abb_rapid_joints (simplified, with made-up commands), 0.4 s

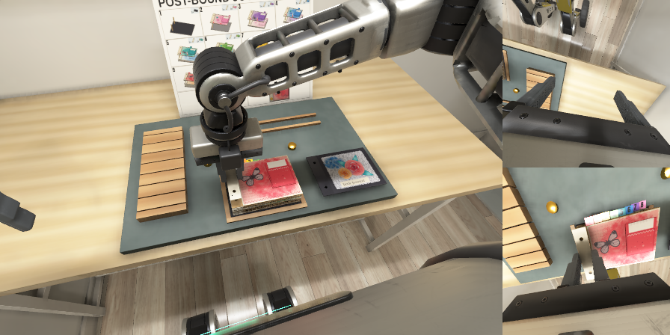R joints 94 24 -105 112 -92 76 91, 364 -47 873, 1 0 -100, -6 -100 0, 21. L joints 97 78 -79 138 -76 101 -118, 280 270 1000, 0 0 -100, 0 100 0, 110. Torso joints 383. Base. Head -15 54. Camera 110 -19 1246, 56 -15 -81, -26 -96 0
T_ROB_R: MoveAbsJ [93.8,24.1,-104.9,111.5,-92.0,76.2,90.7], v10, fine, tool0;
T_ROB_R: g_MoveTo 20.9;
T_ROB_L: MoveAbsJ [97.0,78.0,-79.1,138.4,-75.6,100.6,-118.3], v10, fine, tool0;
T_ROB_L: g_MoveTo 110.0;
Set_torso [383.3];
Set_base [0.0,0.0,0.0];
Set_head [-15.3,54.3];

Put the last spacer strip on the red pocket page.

T_ROB_R: MoveAbsJ [93.3,24.1,-105.3,112.2,-92.6,75.8,91.5], v20, fine, tool0;
T_ROB_R: g_MoveTo 0.2;
Set_base [0.0,0.1,0.0];
Set_head [-15.2,54.2];
